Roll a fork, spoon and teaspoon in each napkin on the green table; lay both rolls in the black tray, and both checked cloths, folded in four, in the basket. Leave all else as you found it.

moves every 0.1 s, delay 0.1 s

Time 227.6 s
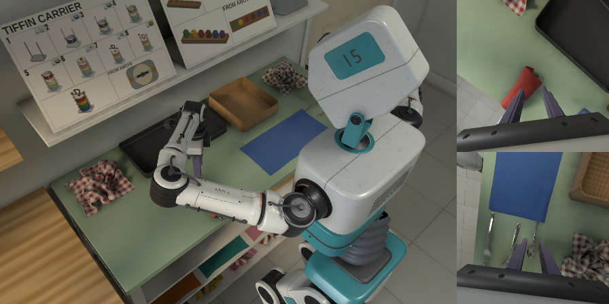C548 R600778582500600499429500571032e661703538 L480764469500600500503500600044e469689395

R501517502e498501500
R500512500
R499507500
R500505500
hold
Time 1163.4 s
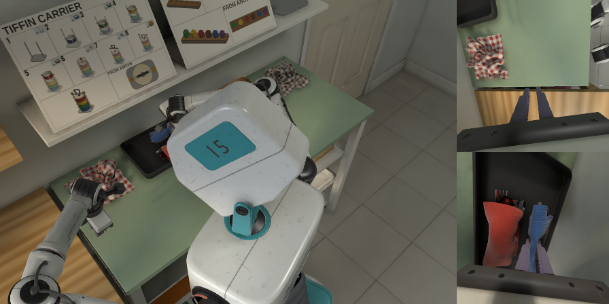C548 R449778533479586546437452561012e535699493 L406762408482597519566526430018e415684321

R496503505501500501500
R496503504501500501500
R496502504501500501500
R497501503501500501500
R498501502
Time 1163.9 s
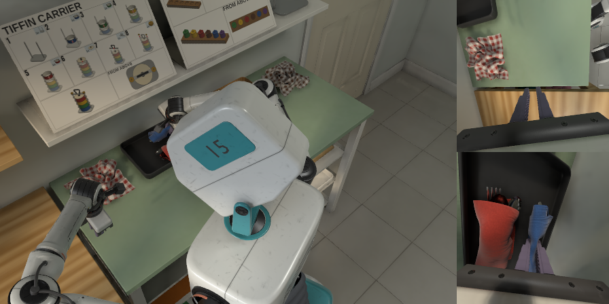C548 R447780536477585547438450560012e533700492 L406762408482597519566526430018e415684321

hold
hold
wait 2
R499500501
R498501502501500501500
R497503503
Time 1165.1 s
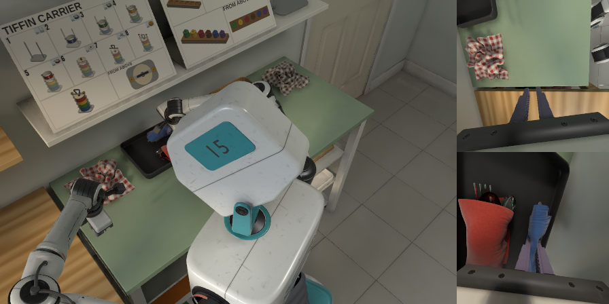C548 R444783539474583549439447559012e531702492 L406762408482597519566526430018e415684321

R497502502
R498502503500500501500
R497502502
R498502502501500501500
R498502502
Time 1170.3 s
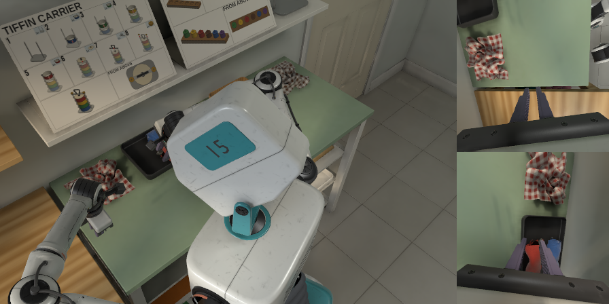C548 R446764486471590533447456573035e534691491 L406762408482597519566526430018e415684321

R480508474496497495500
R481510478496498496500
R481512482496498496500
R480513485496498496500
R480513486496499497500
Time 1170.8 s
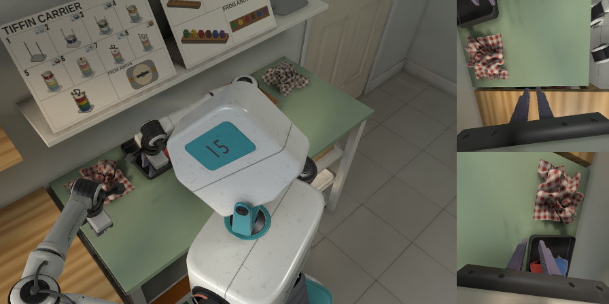C548 R435769472479594525440467573032e516692485 L406762408482597519566526430018e415684321

R481513486496499497500
R482513487497499497500
R483513489497499498500
R487512493497499498500
R491511497498499498500
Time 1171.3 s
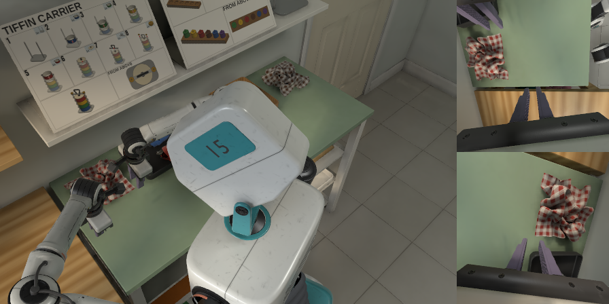C548 R424777465485597518437476574032e504697478 L406762408482597519566526430018e415684321

R494510499498500499500
R495510500498500499500
R496509501
R497508502499500499500
R497506502
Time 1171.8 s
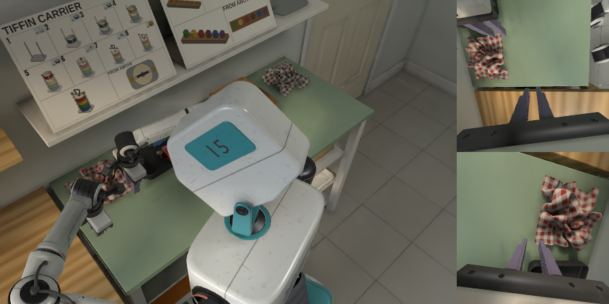C548 R421782464488598514436481574032e500701475 L406762408482597519566526430018e415684321

R498504500499500500500
R499502500
R500501500500500500500
hold
R500500500
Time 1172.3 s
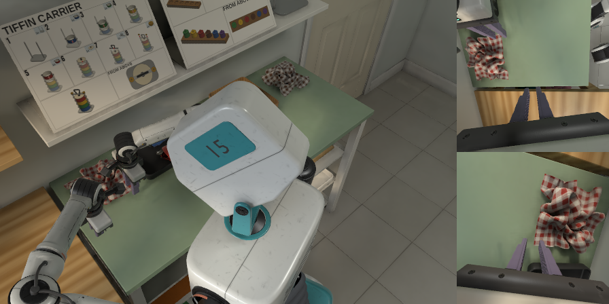C548 R420784464489598513436483575032e499703475 L406762408482597519566526430018e415684321

hold
R499501501
R498502502
R497503504499500499500
R497504505
R497505504
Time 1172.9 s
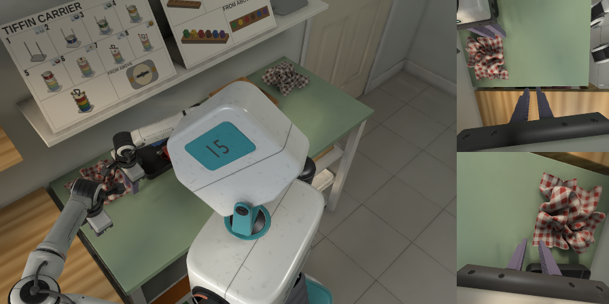C548 R419785466489599512436484575032e498704474 L406762408482597519566526430018e415684321

R496505503499500499500
R497504503498500498500
R498503503496500497500
R498502503495500496500
R498502502495500496500
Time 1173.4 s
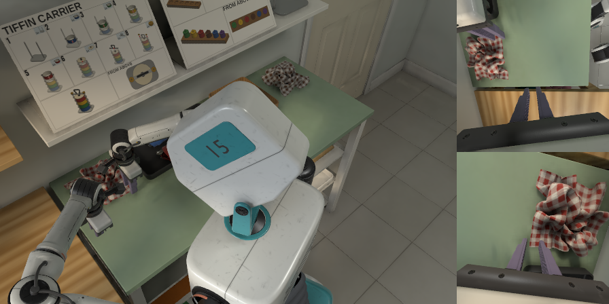C548 R417788468493599508435490576032e496706472 L406762408482597519566526430018e415684321

R499502500496500496500
R500501500497500497500
hold
hold
hold
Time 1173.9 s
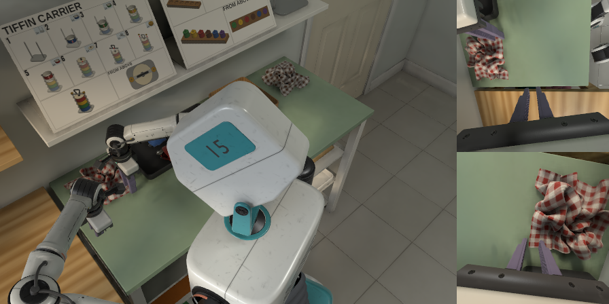C548 R417788468498600502435497576032e492708468 L406762408482597519566526430018e415684321

R499501501
hold
R500502500
hold
hold
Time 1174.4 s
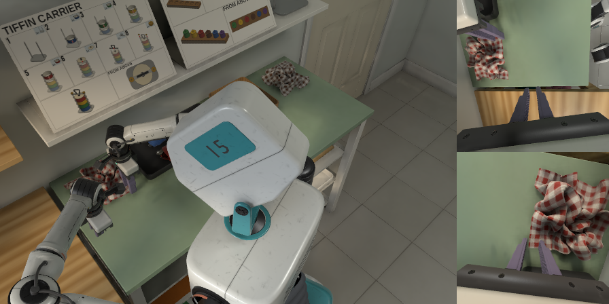C548 R417789468498600502435497576032e492709468 L406762408482597519566526430018e415684321

hold
R500501500
R500502500
R500503500
R500504500
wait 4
R500504500500500500494
R499504501
R498504502500500500489
R498504503
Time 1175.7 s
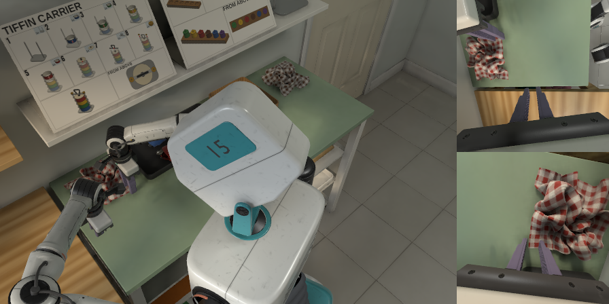C548 R417789468498600503435497576032e492709468 L406762408482597519566526430018e415684321

R499504502500500500493
R499504502
R499504501500500500494
R498504502
hold
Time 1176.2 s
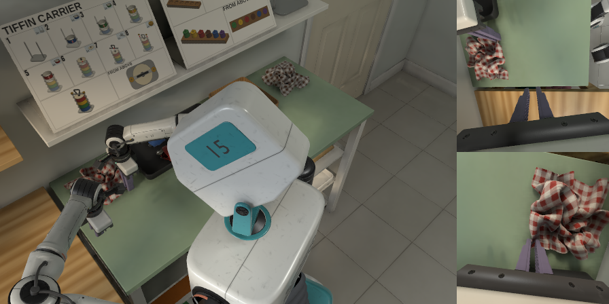C548 R416789469497600503435496576011e492709467 L406762408482597519566526430018e415684321

hold
R499504501500500500496
hold
R500504500499500500495
R500503500
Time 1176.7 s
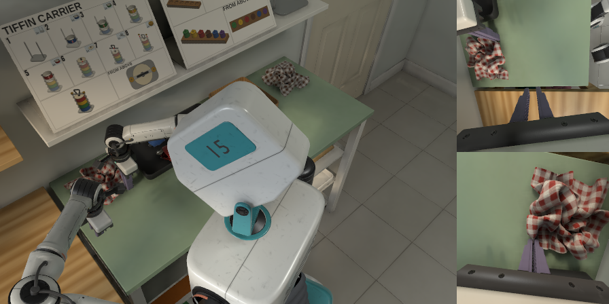C548 R415789470497600503435496576002e491709467 L406762408482597519566526430018e415684321

hold
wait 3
R501502499501500500500
R502502499502500501500
R502500499503500502500
R503498499503500503500
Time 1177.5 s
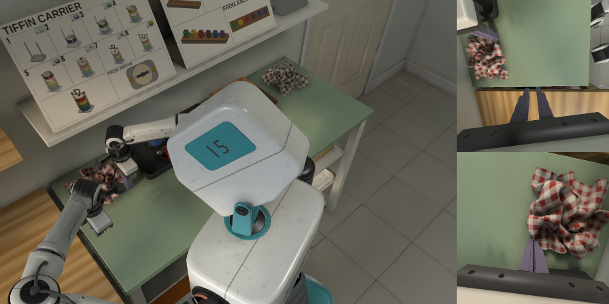C548 R416789470496600505435494576002e492709468 L406762408482597519566526430018e415684321

R504496499504500504500
R504495500504500504500
R507495500505500504500
R509494500505500504500
R511493500505500504500
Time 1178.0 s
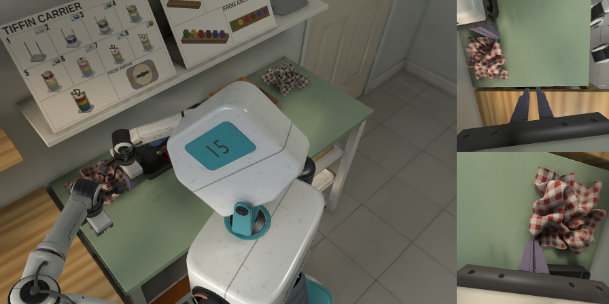C548 R418787469490599513436484575002e498705474 L406762408482597519566526430018e415684321

R512494501504500504500
R513495502504500504500
R516496502504500503500
R517497501503500502500
R517497501503500502500
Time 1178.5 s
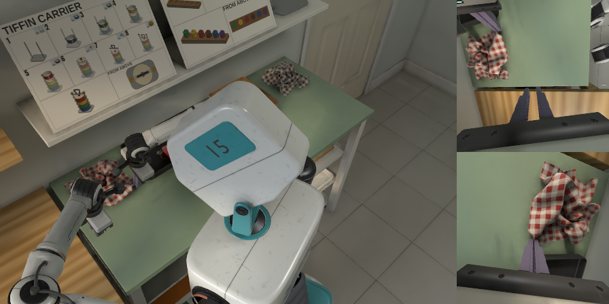C548 R425784470482596521437472573002e506701480 L406762408482597519566526430018e415684321

R517498502503501502500
R516498502502501502500
R513499502502500501500
R509499501
R504500500501500500500
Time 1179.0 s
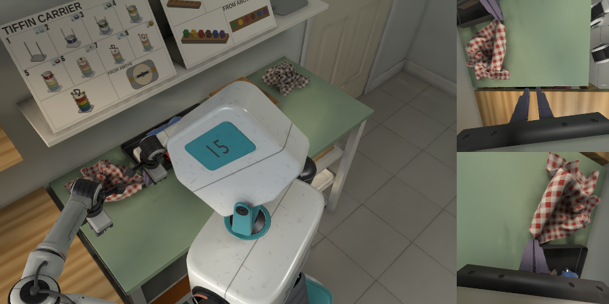C548 R434783471478594525439467572002e514699485 L406762408482597519566526430018e415684321

hold
hold
R500500500
R500500500500500501500
hold
R499500499 L499500498 B500500499
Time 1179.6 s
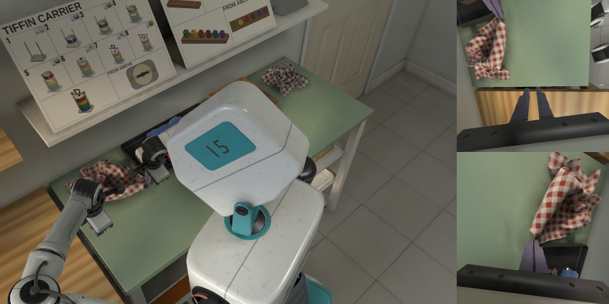C548 R435783471478594526439466571002e514699485 L406762408482597519566526430018e415684321

R498500499500499500500 B500500496
R497500498 L499500497500499500500 B500500494
R496500497500499500500 L499500497 B500500491
R495500496500499500500 L498500495500499500500 B500500488
R494500495500498500500 L497500492500498500500 B500500486
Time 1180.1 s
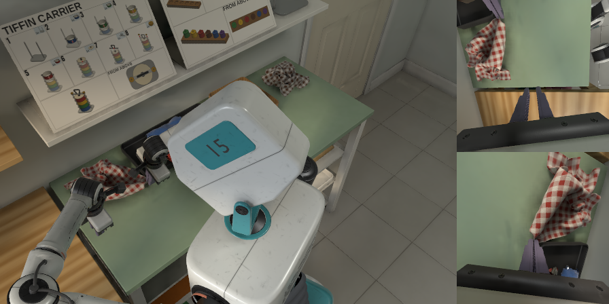C548 R436783471478594526439466572002e516699485 L407762409482597519566526429018e414684322

R492500493500498500500 L496500490500497500500 B500500485
R489500491500498500500 L495500489500497500500 B500500483
R488500490500497500500 L495500487500497500500 B500500481
R487500489500496501500 L494500486500497500500 B500500479
R486499488500496501500 L494500485500497500500 B500500478
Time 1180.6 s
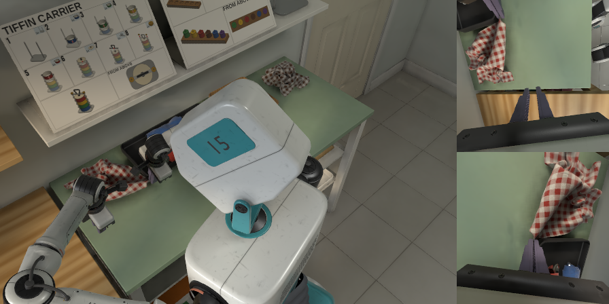C548 R438783473479594527441466573002e519699483 L408762411483597519565526428018e411684324

R485500488500496500500 L493500483500496500500 B500500478
R484500486500496500500 L493500482500496500500 B500500478
R483500485500496501500 L493500481499496500500 B500500477
R483500486500496501500e485498491 L492500481499495500500 B500500477
R482500486500496500500 L492500482500495500500 B500500478
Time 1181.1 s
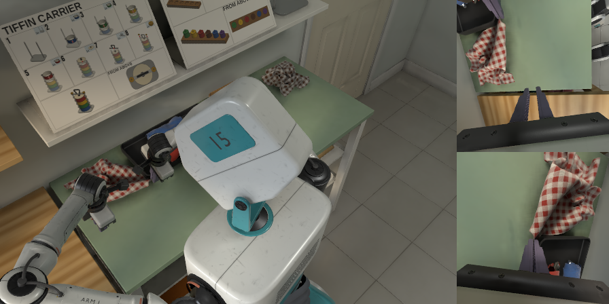C548 R439783474479594526441466574002e522700480 L408762412483597520564526427018e408684326

R482499486500495500500 L492500481500496500500 B500500479
R483500486501495500500 L492500481500496500500 B500500480
R484500487501496500500 L493500482500496500500 B500500481
R485500487500496500500 L494500483500496500500e501497485 B500500483
R486500488500497501500 L494500484500496500500e501498486 B500500485
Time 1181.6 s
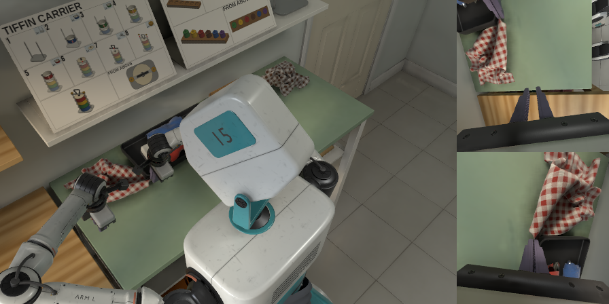C548 R439783474479594527441466573002e523700476 L408762412483597520564526428018e404685326

R487500489500497501500 L494500486500497500500 B500500487
R488500490500497500500 L494501487499497500500 B500500489
R489500492500497500500 L495500489499497500500 B500500491
R491500493 L496500491500498500500 B500500494
R493500494500498500500 L497500492500498500500
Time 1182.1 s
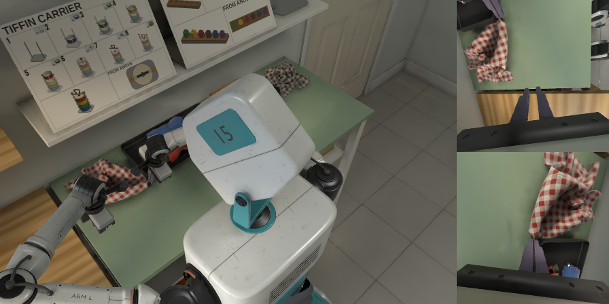C548 R437783473478594526440466572002e523702473 L407762410482597519565526429018e403685325

R495500495 L498500494
R496500496 L498500496500499500500
L499500497
R499500500
hold
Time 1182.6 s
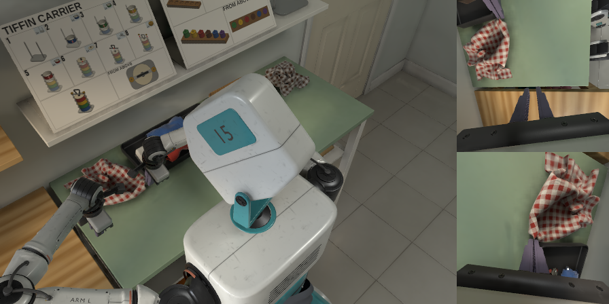C548 R435783471478594526439466572002e521702471 L406762408482597519566526430018e403686322

hold
hold
L499501502
R500500500500500501500 L497503506500500500504
R500500500499500501500 L494505510500500499500
R500500501499500501500 L492507514500499499508
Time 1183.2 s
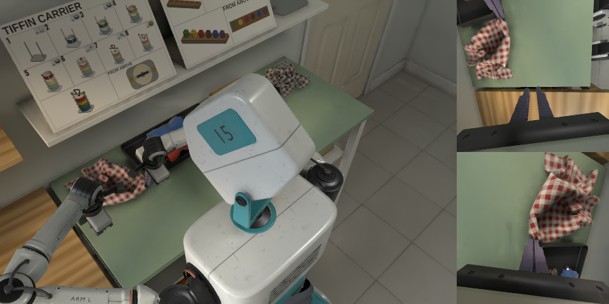C548 R435783471477594526439466572002e521702471 L405763409482597519566526430018e402686323

R500500500498500502500 L491509516500499499500
R500500500498500503500 L490509517500499499511
R500500500498500503500 L490509517
R500500500498500503500 L491510517500499499500
R500500500497500503500 L492511517
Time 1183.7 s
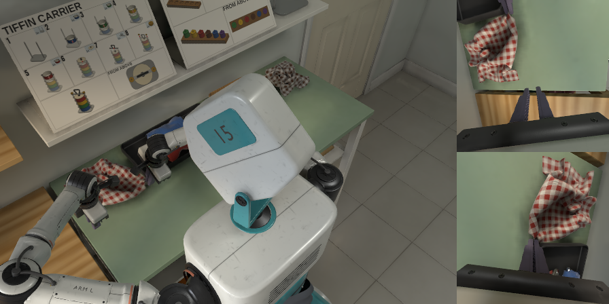C548 R435783471473594522441466573002e524703473 L400768418484597518568524431026e402688332

R500500500497500503500 L492512517500499499500
R500500500497500504500 L493513516500498499500
R500499500496500505500 L493513516500498499500
R500499500496500504500 L493513516500498500500
R500500500497500504500 L494513516500498500500
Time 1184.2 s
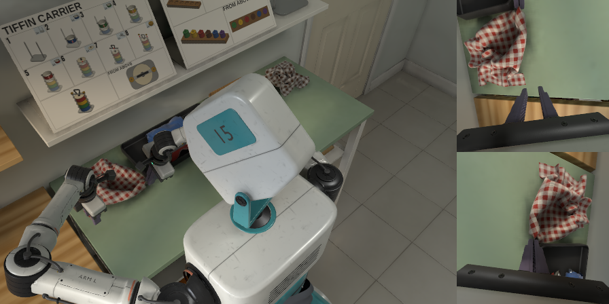C548 R435782471467593516443466575002e528704476 L396775428486598517571522433029e402692342

R500501500497500503500 L494512514499499499500
R500500500497500503500 L494512512499499499500
R500500500498500503500 L496511509499499499500
R500500500499500503500 L497510507499500498500
R500499500499500502500 L497508506499500498500
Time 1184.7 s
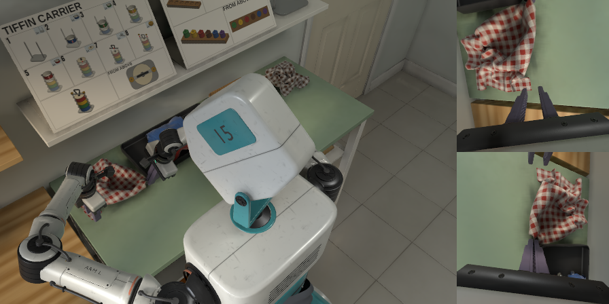C548 R435783471461591512445467577002e533706478 L393781434488598514573518434029e404697351

R499499500499500501500 L498507505498500499500
R499500500499500501500 L498505504
R500500500499500501500 L499504502
L499502500500500500500
hold
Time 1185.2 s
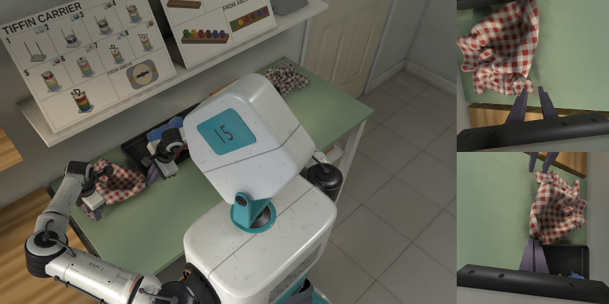C548 R435782471459591510446467577002e534706479 L392784436489599512573516433029e405699355

hold
L499501501
L498502502499500499500
L497504503498500499500
L497506503498500499500
L497506503497500499500
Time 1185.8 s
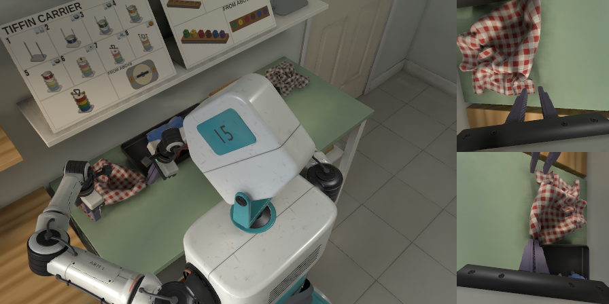C548 R435782471459591510446467577002e534706479 L391785437490599510573514433029e406700357

L497505502497500498500
L497503502496500497500
L498503502496500496500
L499503501497500496500
L500502501498500497500
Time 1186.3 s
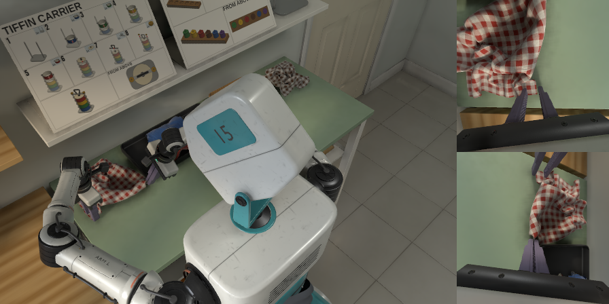C548 R435782471459591510446467577002e534706479 L390788438496600504574506433029e409704364

hold
L500500500
hold
hold
hold
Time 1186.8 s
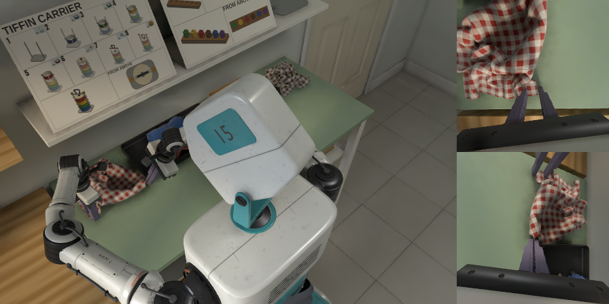C548 R435782471459591510446467577002e534706479 L390788438498600502574503433029e410705366

hold
hold
L500501500
hold
L500502500
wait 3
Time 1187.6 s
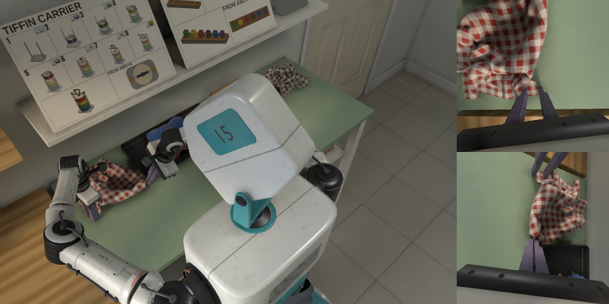C548 R435782471459591510446467577002e534706479 L390789438498600502574503433029e410705366

hold
L500501500
L500502500
hold
L500502500
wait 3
L499503501500500500496
hold
L498502502500500500492
L497502502
L498502502500500500494
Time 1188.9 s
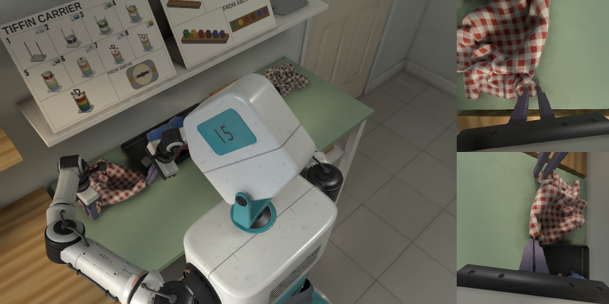C548 R435782471459591510446467577002e534706479 L389789439498600502574503433021e411705367

L498503502
L498503501500500500496
L498502502
hold
hold
